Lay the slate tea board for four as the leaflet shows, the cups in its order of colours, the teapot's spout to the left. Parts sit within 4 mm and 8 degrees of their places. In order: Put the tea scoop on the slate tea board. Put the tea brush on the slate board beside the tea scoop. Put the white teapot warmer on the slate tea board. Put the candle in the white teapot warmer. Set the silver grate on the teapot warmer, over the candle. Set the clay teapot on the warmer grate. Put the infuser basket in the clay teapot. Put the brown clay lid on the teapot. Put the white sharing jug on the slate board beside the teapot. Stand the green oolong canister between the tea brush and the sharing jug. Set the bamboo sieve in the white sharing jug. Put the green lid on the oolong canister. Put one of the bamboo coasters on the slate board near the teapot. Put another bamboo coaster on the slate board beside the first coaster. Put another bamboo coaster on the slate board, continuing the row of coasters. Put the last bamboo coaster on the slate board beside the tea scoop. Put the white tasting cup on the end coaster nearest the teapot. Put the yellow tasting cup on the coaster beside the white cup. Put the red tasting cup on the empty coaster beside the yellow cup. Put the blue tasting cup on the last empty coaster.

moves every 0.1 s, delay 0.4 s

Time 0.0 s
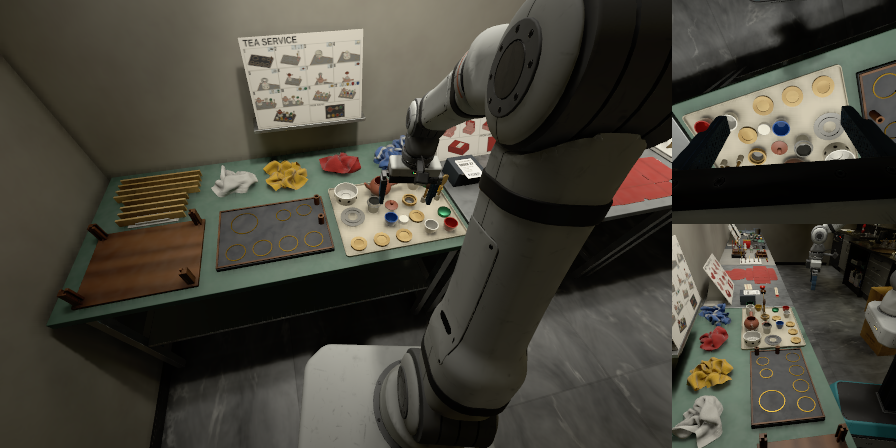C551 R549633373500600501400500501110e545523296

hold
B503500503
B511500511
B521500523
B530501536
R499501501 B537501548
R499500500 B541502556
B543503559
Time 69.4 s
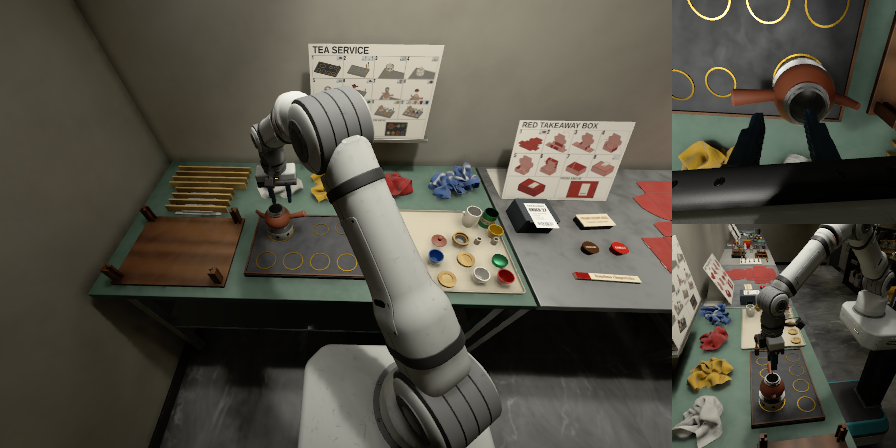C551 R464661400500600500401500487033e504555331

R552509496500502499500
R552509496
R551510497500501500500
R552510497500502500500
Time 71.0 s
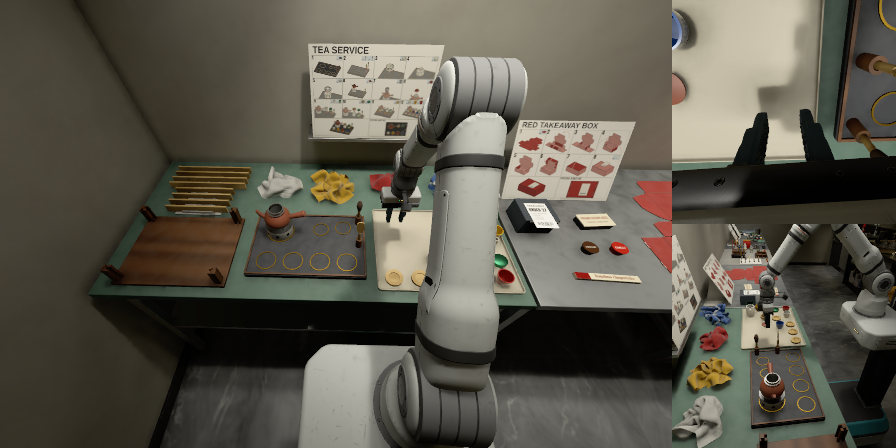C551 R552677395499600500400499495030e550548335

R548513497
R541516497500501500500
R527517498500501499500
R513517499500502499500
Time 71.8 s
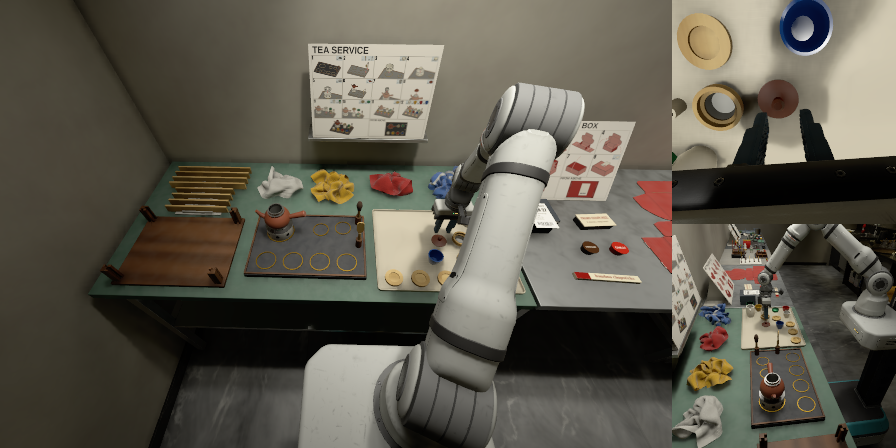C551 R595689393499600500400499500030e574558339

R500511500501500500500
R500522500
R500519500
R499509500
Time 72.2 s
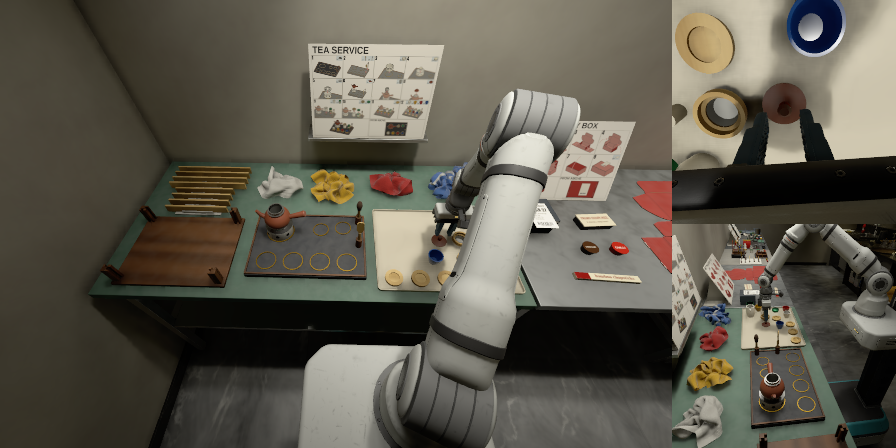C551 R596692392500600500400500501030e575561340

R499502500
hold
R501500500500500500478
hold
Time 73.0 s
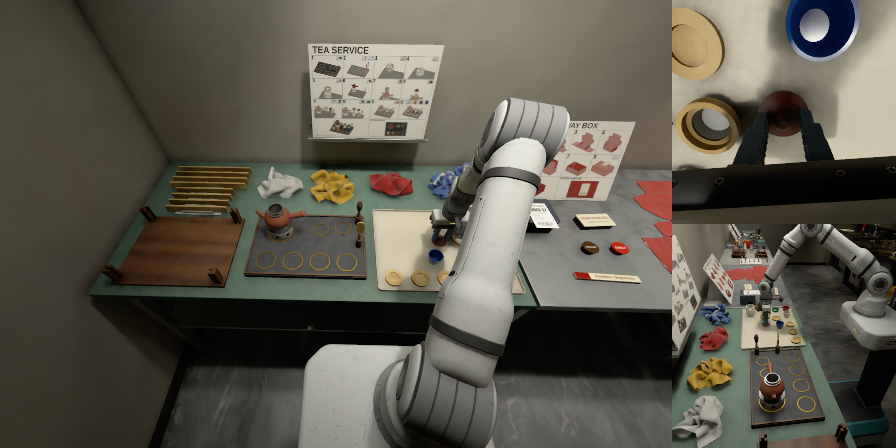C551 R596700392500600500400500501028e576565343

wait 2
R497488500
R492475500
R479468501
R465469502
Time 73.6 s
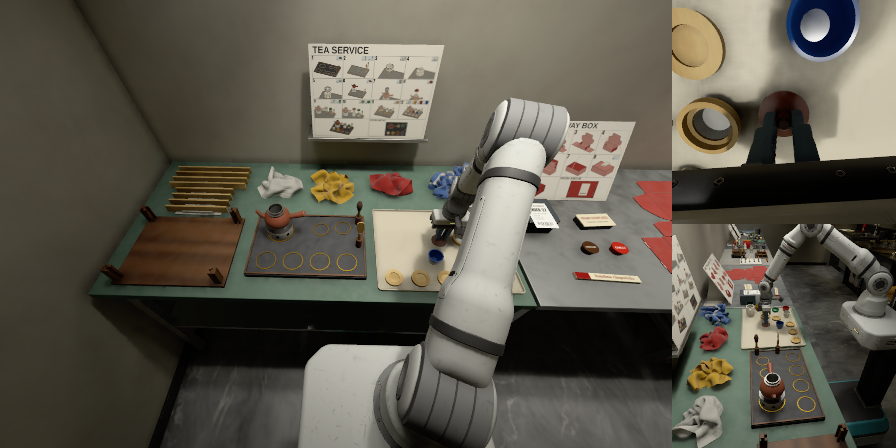C551 R596700393500600500400500501014e576565343

R455474504
R450480503
R448484503
R448486503500500500500
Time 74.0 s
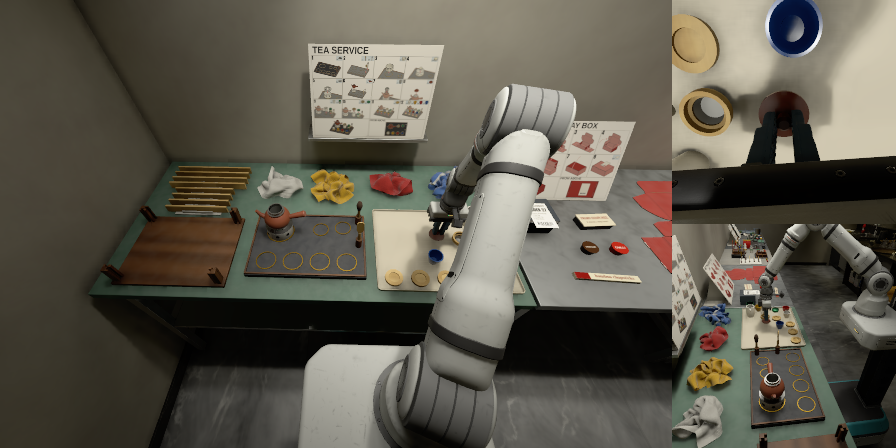C551 R591691393500600501400500501014e572559340

R448487503
R447487504
R447488504
R447489503
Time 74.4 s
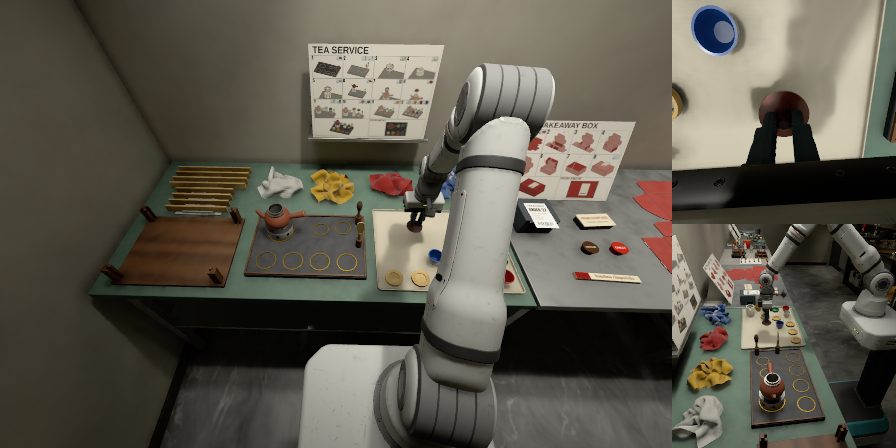C551 R568681394500600501400500501014e559551337

R448489503
R448489504
R447489504
R447489503
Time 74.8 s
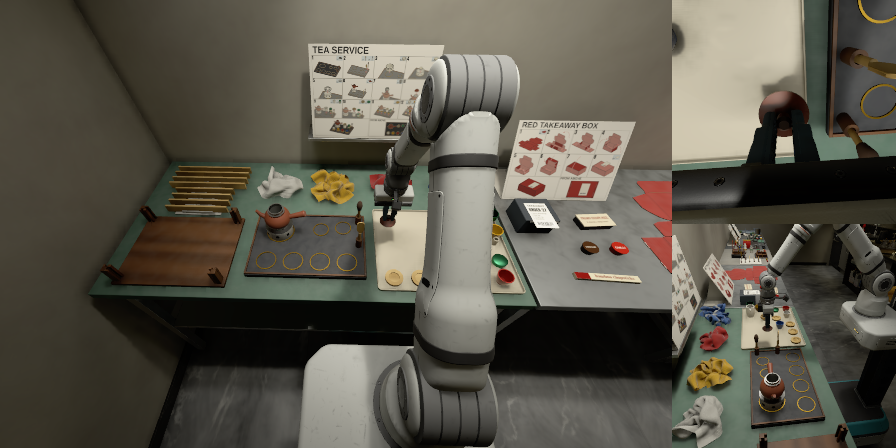C551 R544675395501600500400501501014e545547334

R447488503
R447488504
R447489504
R447489503
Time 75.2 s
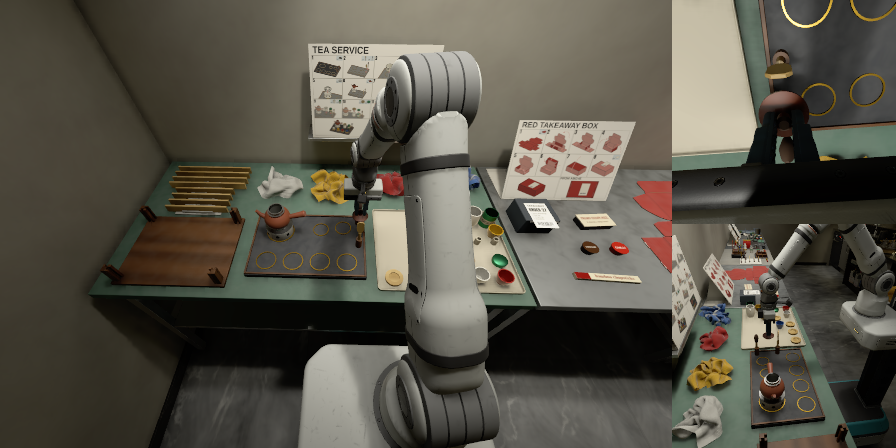C551 R521671397501600500400501501014e533546332

R447489503
R448489504500500500500
R447490504
R447492504
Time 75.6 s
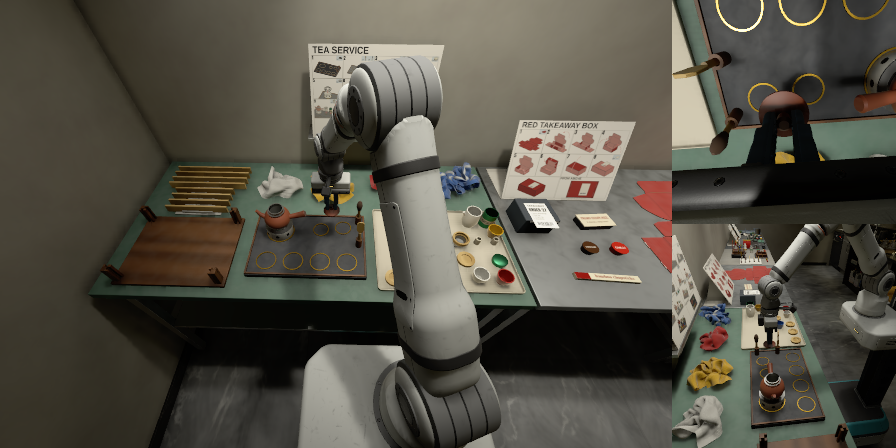C551 R497666398500600500400500501014e522547331

R448494504
R451497503
R462504502
R476509501
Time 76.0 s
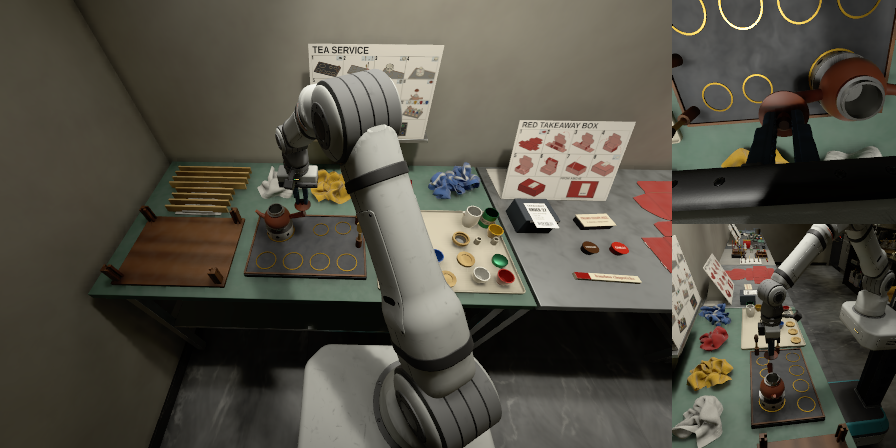C551 R474661399501600500400501501014e511551330

R490507501
hold
hold
hold
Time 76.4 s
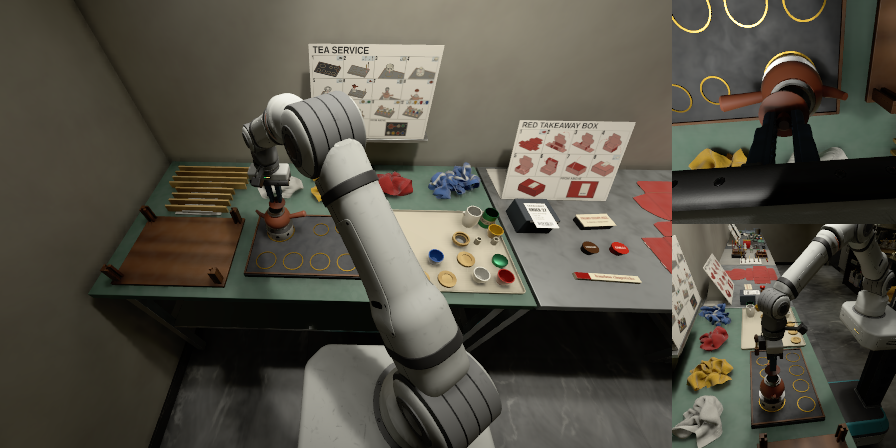C551 R455661400501600500400501501014e500558331

R500505500499500500500
R500509500
R500511500
R500509500
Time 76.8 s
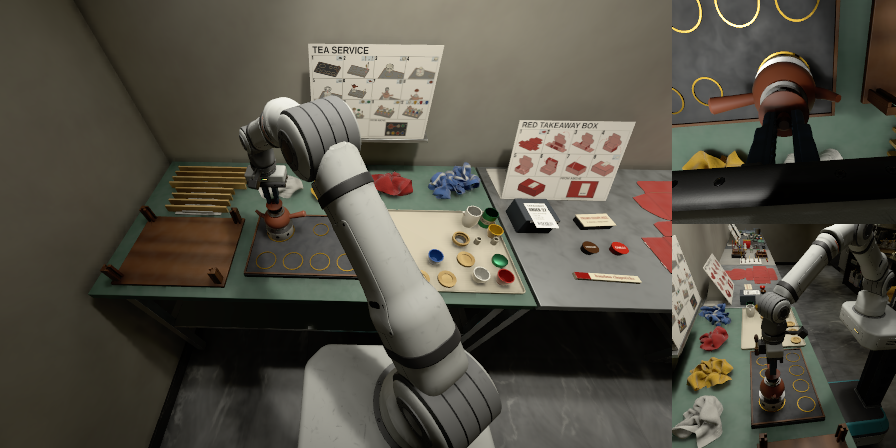C551 R454662400500600500400500501014e499560332

R500505500
R500502500500500500512
hold
hold
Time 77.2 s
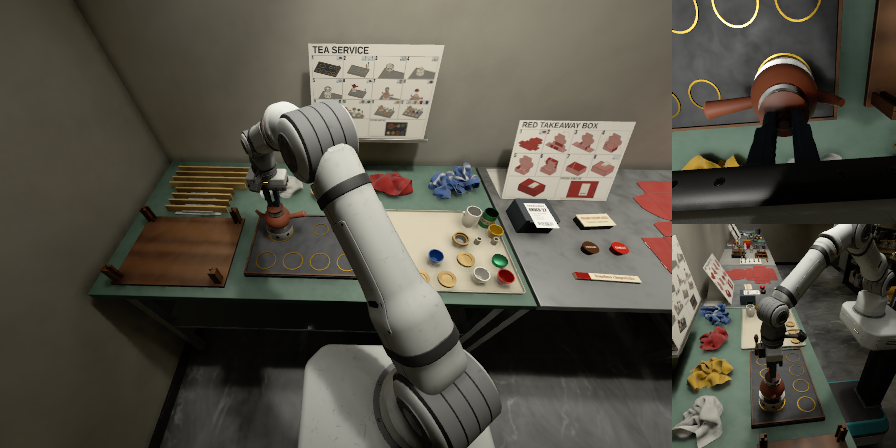C551 R454666400500600499400500501014e498562333

hold
hold
hold
R505488500500502500500
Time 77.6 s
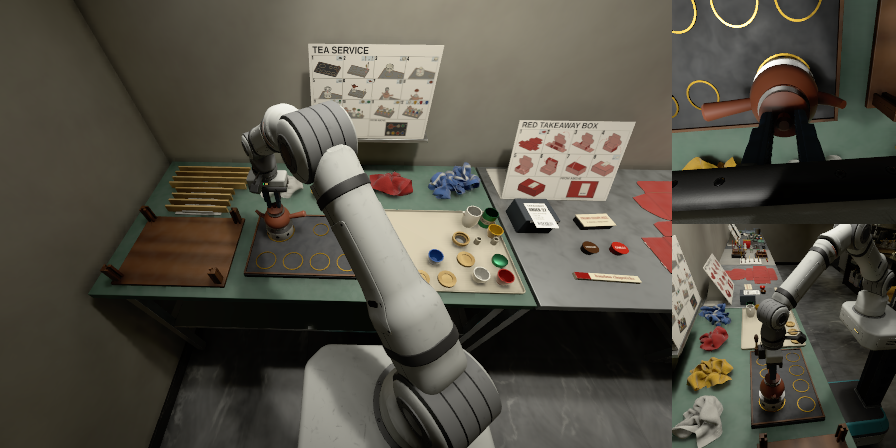C551 R454667400500600499400500501025e498563333

R512478500500504500540
R528477501500506501540
R543484503500507500540
R552492504500507500540
R555498503500507500500
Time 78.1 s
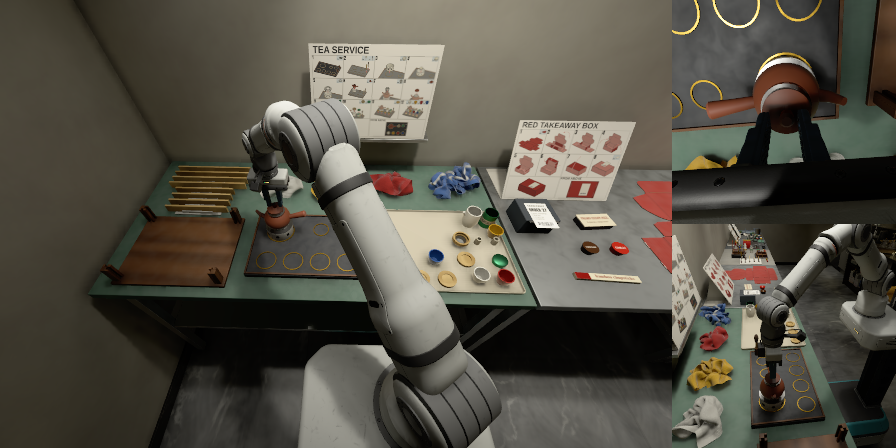C551 R455664400500600499400500503026e499561333

R556501503500507500500
R556503504500507500500
R556505504500507499500
R556505503500507499500
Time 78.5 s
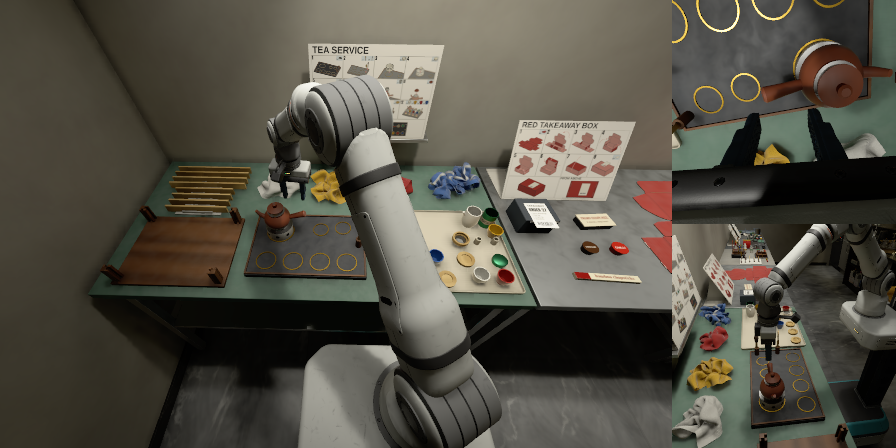C551 R474659402499600500401500514050e508553331

R555506503500508500500
R555506503500508500500
R555506504500507499500
R555507504500507499500
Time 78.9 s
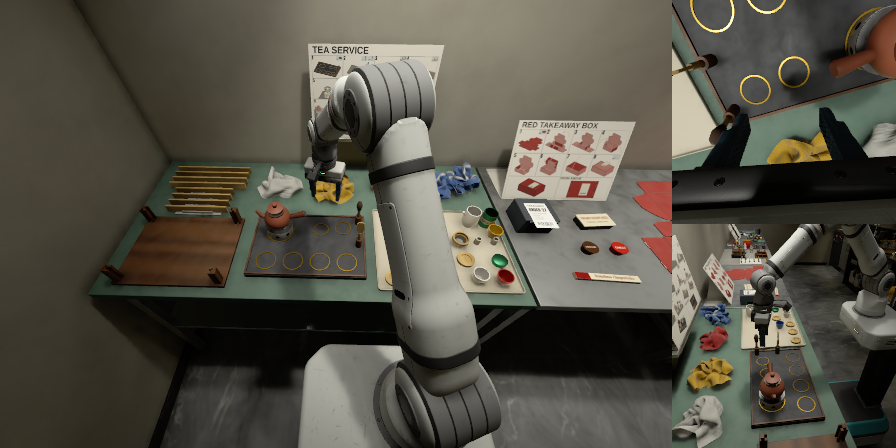C551 R496660404499600500403499523068e520548332

R555507504500507500500
R556506504500507500500
R556506503500507499500
R555507503500507499500
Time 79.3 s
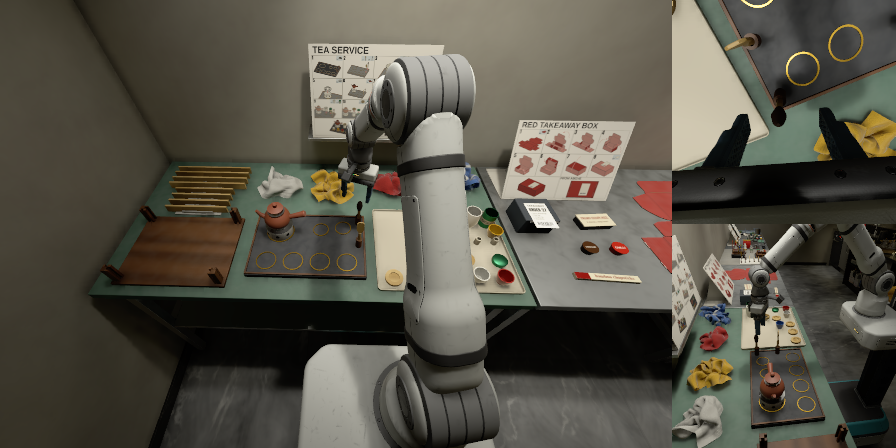C551 R520663406499600500406499534068e532547334

R555507504500507499500
R555506504500507500500
R555506503500507500500
R555507503501507499500
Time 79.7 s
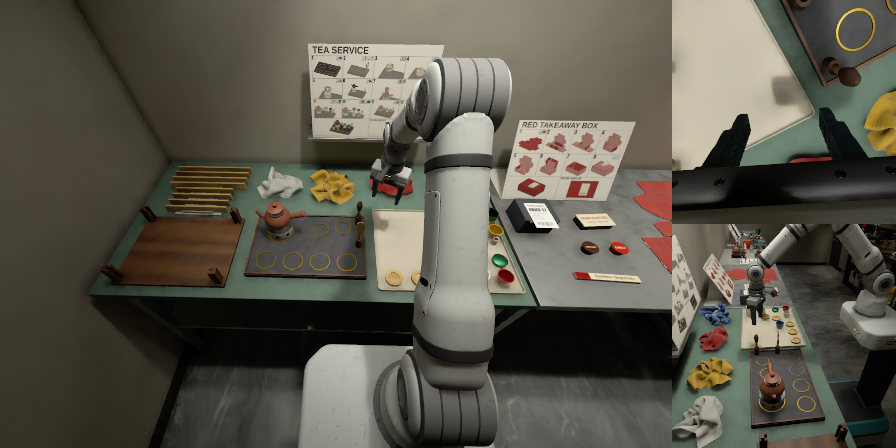C551 R548666408499600500411500545068e544548336

R555507504501507499500
R555507504500507500500
R555507504500507500500
R555508504500507499500
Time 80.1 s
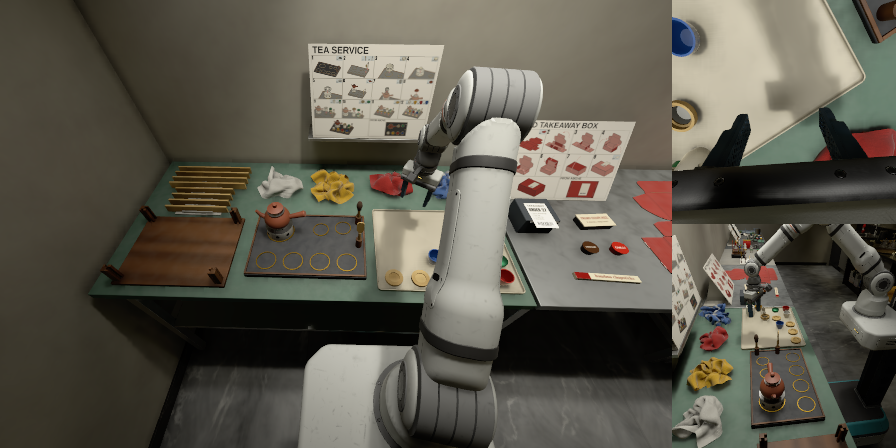C551 R572669410499600500416500554068e557552338

R555508503500507499500
R555510503500507500500
R553512503500508500500
R549514504501507499500
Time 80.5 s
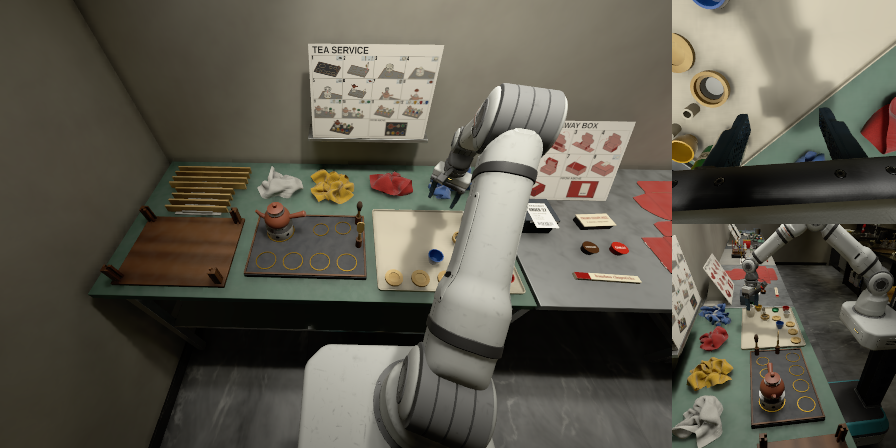C551 R596672412499600500422499563068e570559340

R537516503501507499500
R523516501500507499500
R510510501
hold
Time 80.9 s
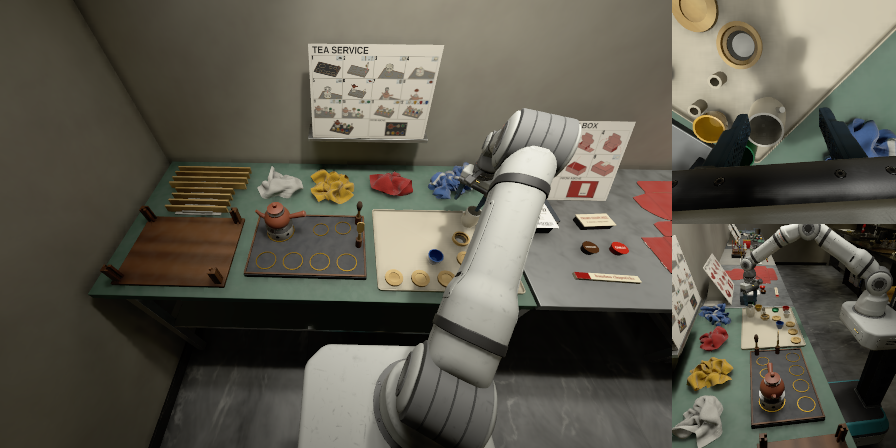C551 R620677413499600500430500571068e582569342

hold
hold
R500509500500501500500
R500519500500502501500
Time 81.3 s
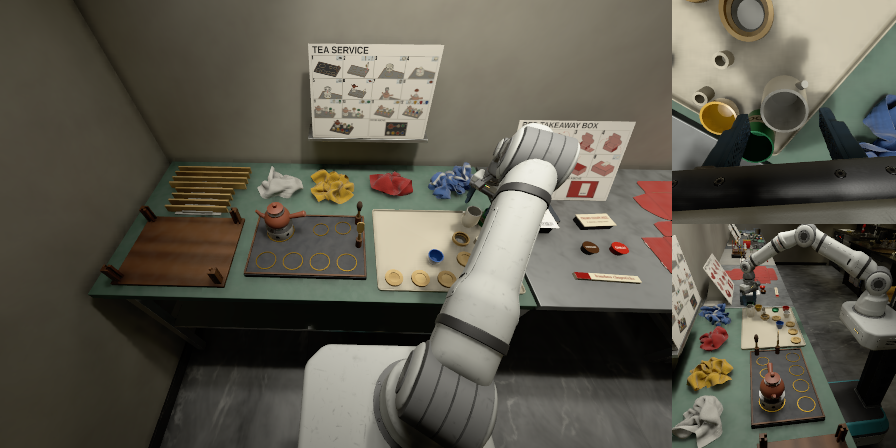C551 R629683414500600500435500576068e589578344

R500524500
R500522500
R500514500
R500508500
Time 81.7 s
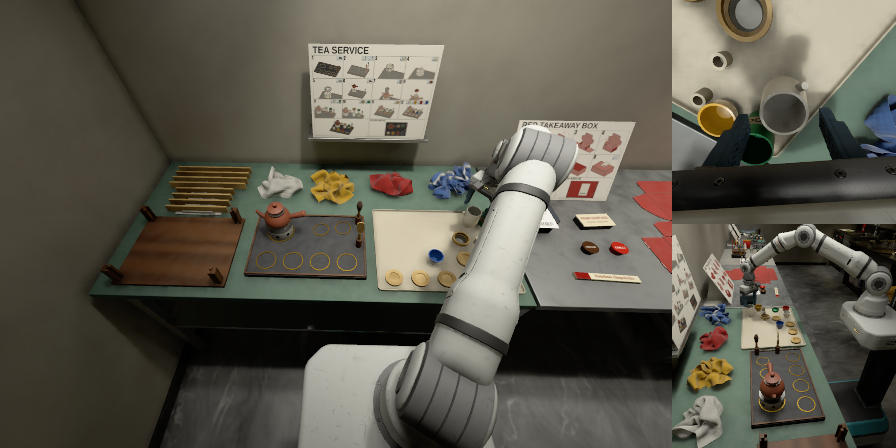C551 R629685414500600500436500577068e589579344

R500503500
hold
R500500499500500500477
hold
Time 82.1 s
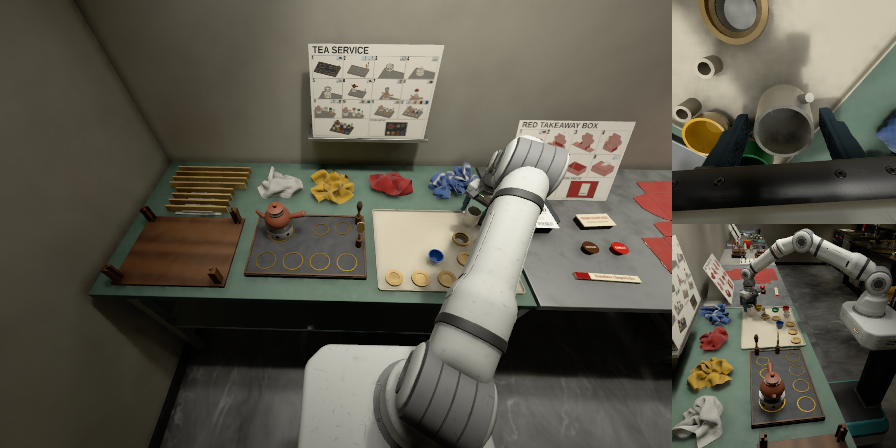C551 R629693414499600500437499577068e590584346

hold
hold
hold
hold
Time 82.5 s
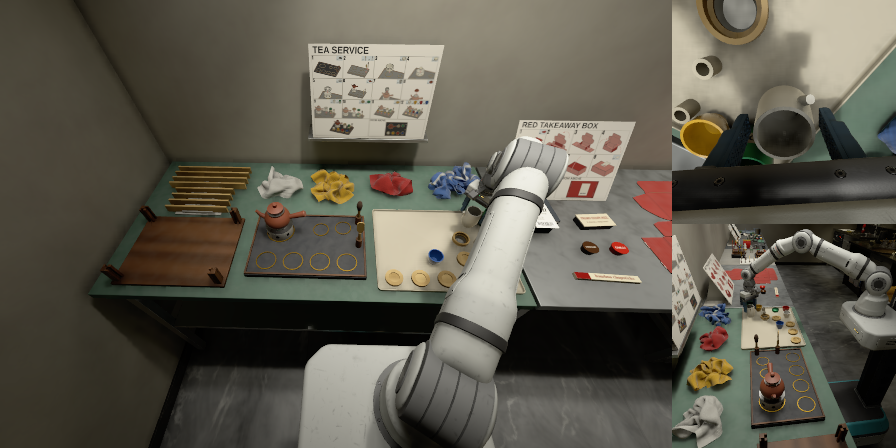C551 R629694414499600500437499577062e590585346

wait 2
R498487500
R495473499
R485463495
R473462491
R463467488
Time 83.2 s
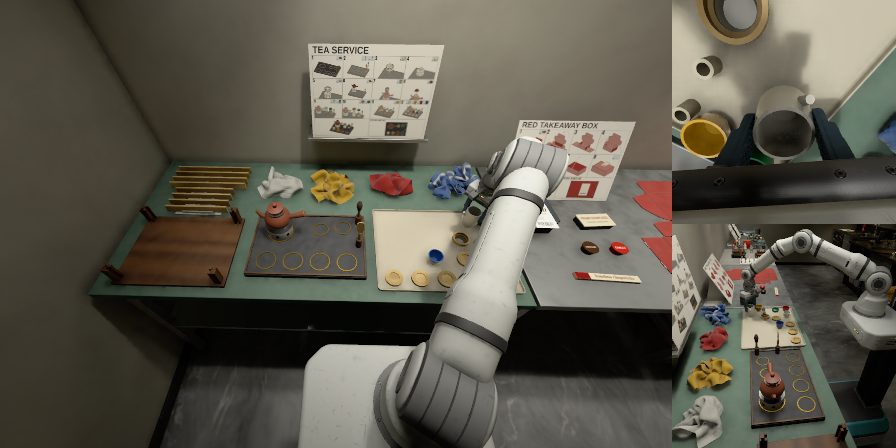C551 R629694414499600500437499577054e590585346

R455475486
R451483486
R449488486
R448491486500500500500
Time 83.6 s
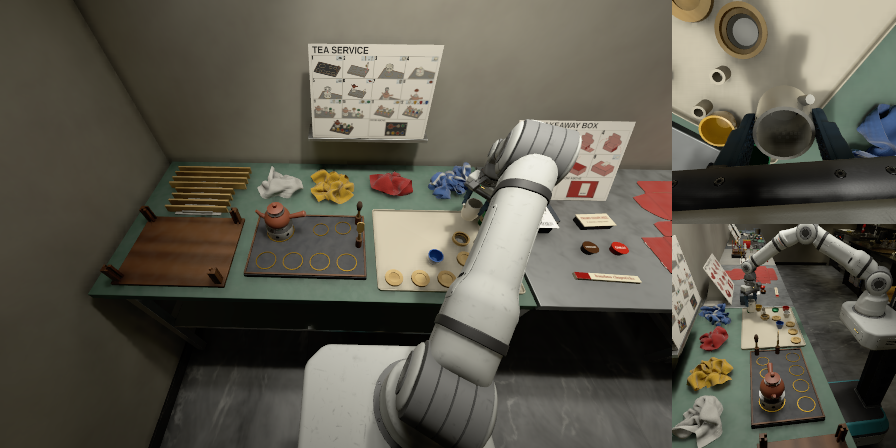C551 R624682413499600501437499577054e585572343

R448493486
R447494487
R447494489
R447494491
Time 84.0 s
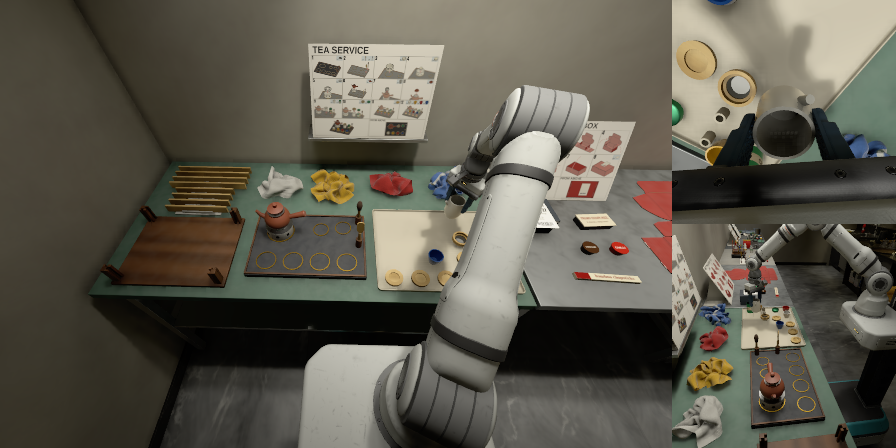C551 R601672406500600500437499577054e574557337

R447495492499500500500
R447495494
R447495496
R447494498
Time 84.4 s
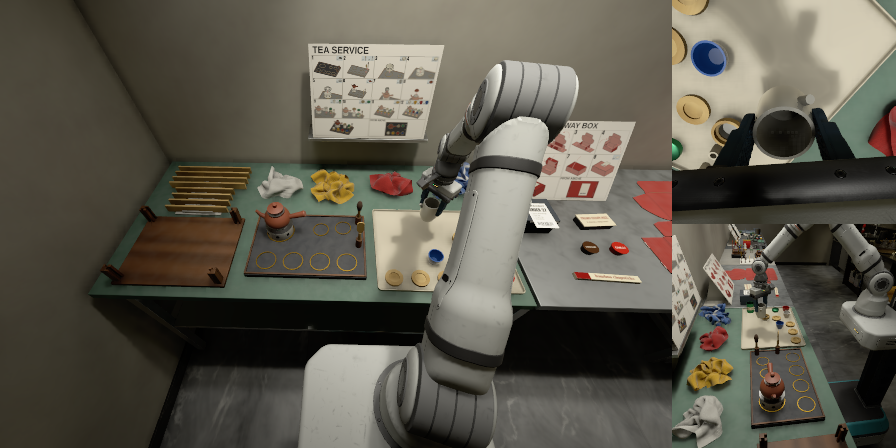C551 R578669400500600501437499577054e561548333

R446494499
R446494502
R447495503
R447496504
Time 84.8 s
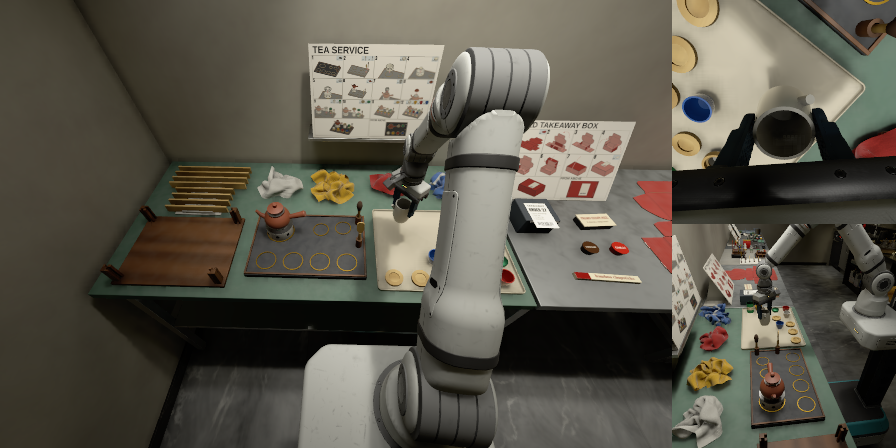C551 R555667397501600500437500577054e549544331

R446497505
R446500506
R447505506
R450513507
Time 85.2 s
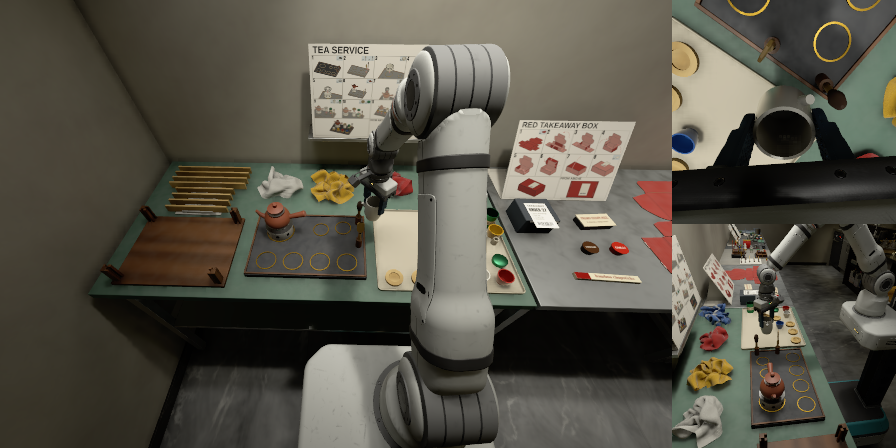C551 R531665398500600500437500577054e537543330

R454522507
R465533505
R476540504
R488536502
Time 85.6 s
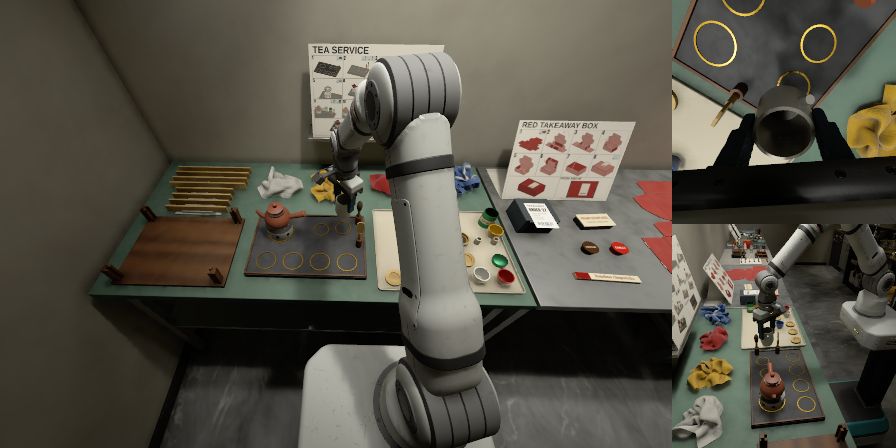C551 R507665400500600500437500577054e526547332

R495527500
R499513500501500500500
hold
hold
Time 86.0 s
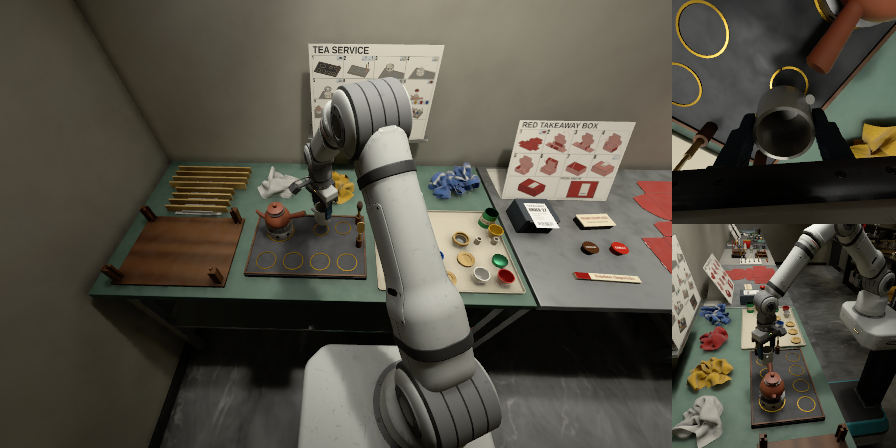C551 R493676402500600500437500577054e516557338

hold
hold
R501505500
R501511500499500500500
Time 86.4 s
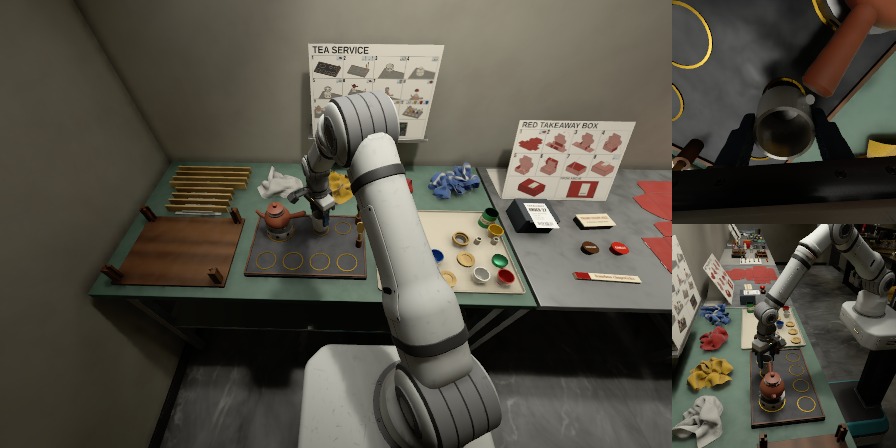C551 R490686402500600500437500577054e514562341

R500510500
R500506500
R500503500
R500502500500500501511
hold
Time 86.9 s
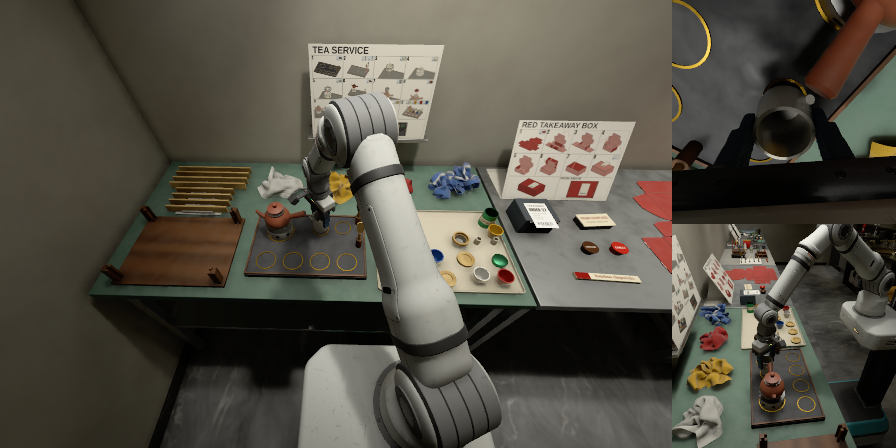C551 R490688402500600500437500577054e513563342

hold
R500500499
hold
hold
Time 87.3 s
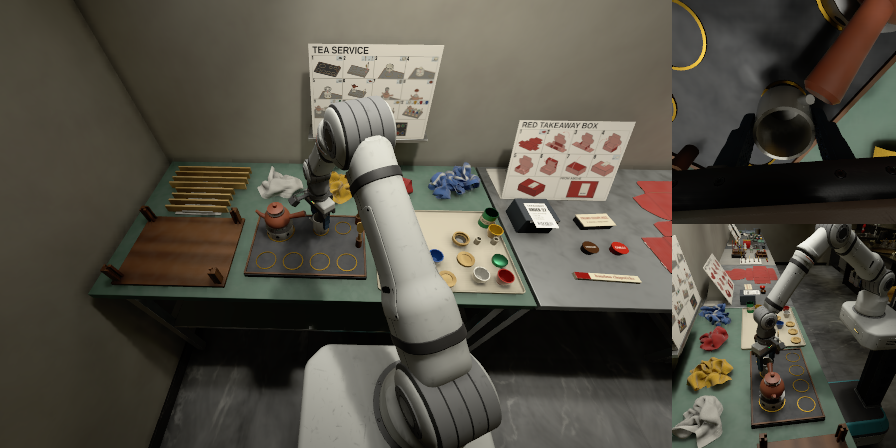C551 R490690403500600499437500577054e513565343

hold
R501486500
R502471500500499500500
R507458500500498500500
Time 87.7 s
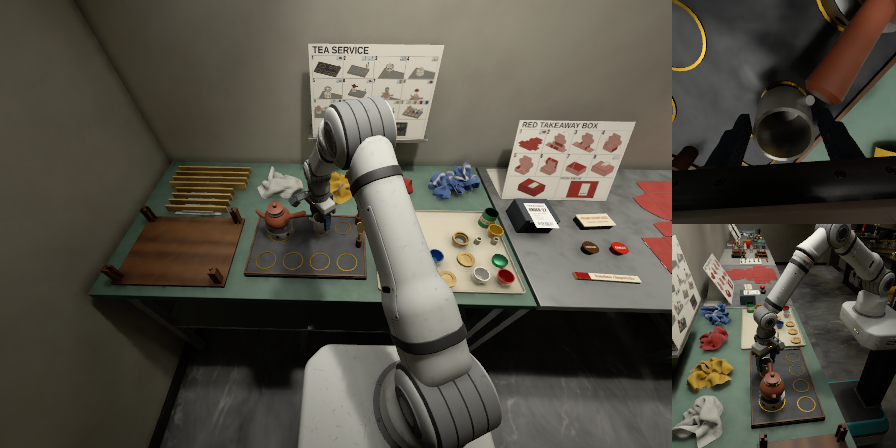C551 R490691402499600499437500577065e513565343

R513452501500497499497
R523454502500497500500
R533461502500497500500
R543471503500497500500
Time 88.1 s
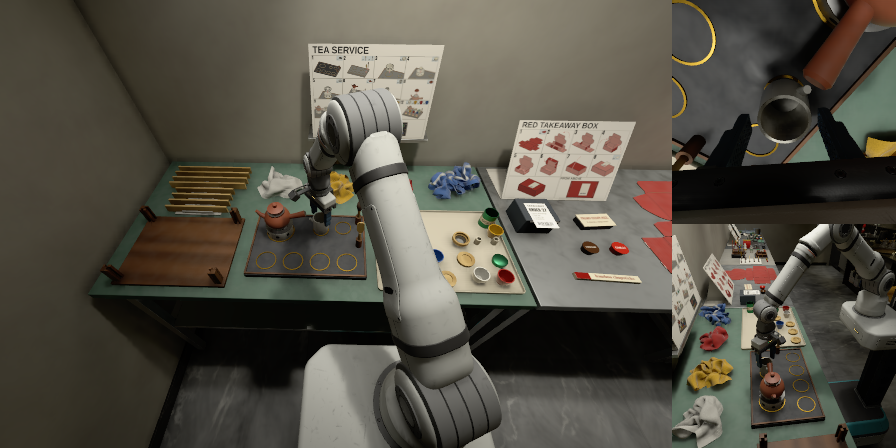C551 R491682402499600499436500577065e514561341

R549481503500497500500
R552492503499497500500
R553498503500497499500
R554503503500497499500
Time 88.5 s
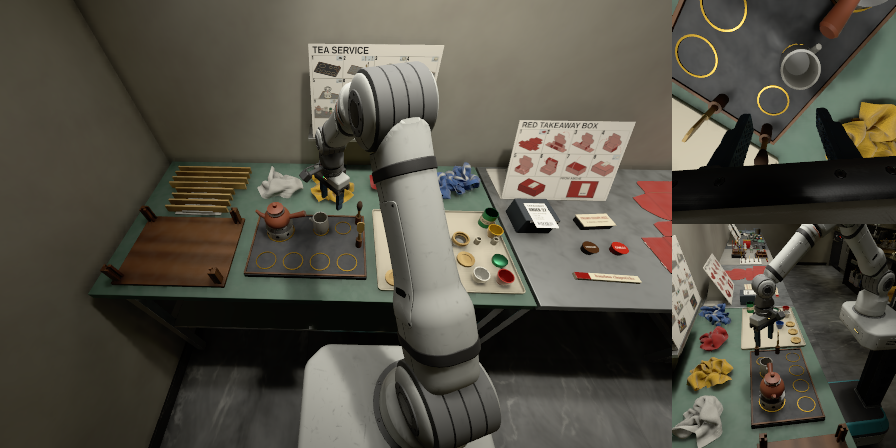C551 R503664403499600500432500574062e522549334

R554506503500497500500
R553507504500497500500
R553507504500497499500
R553507503500497499500
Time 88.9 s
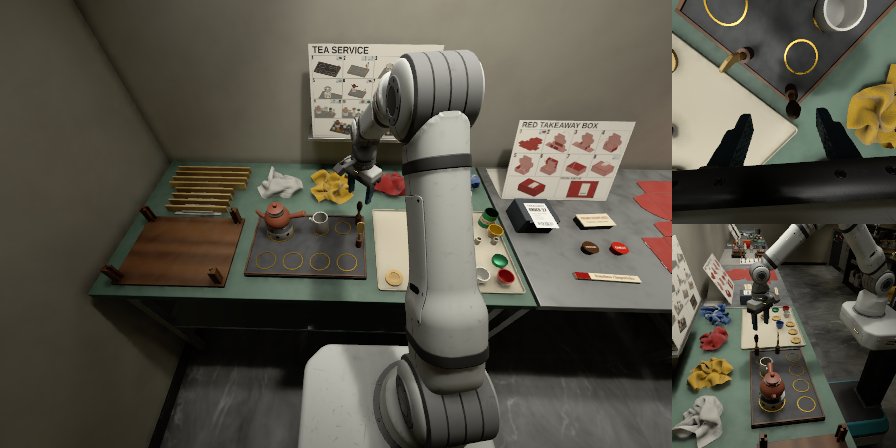C551 R526661405500600500429500570062e534545332

R553508503
R553508504500498500500
R553508503500497500500
R554507503500497499500
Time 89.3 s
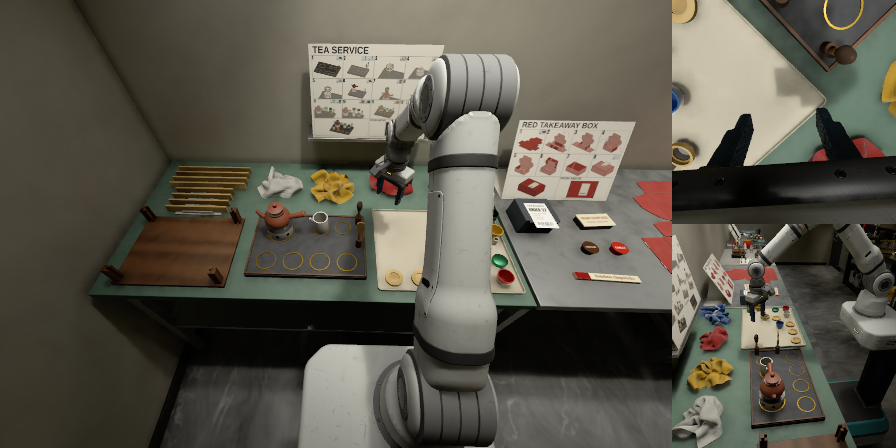C551 R549664407500600500426500567062e545547334

R554507503501497499500
R553507503501497500500
R553508503500497500500
R553508504500497499500
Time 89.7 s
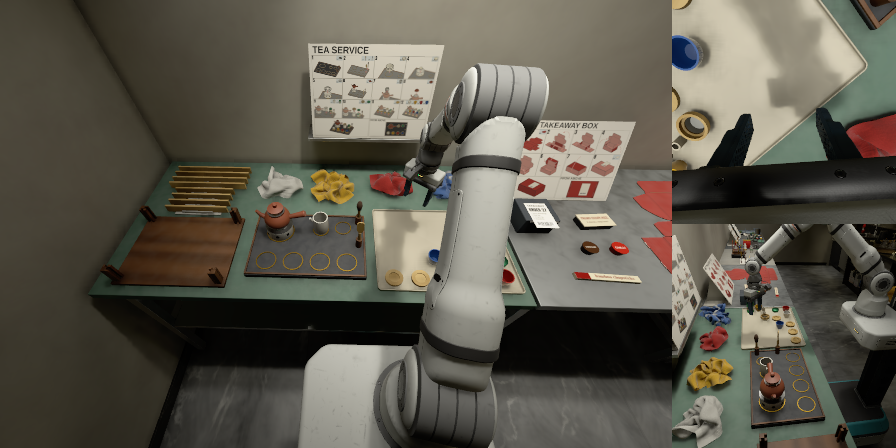C551 R570667408499600500424500564062e557551337

R553508504500497499500
R553507503500497499500
R554508503500497500500
R553510503501497500500
